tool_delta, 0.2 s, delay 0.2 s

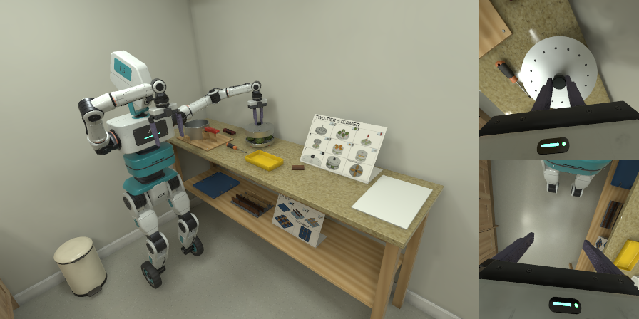R -389 481 1239, 0 100 0, 69 0 72, 128. L 78 647 1829, 0 100 0, 93 0 37, 33. Base. Camera 800, -4 45 89, 100 9 0

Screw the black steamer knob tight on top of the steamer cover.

R500500500 L499501501499500605468 B500500500
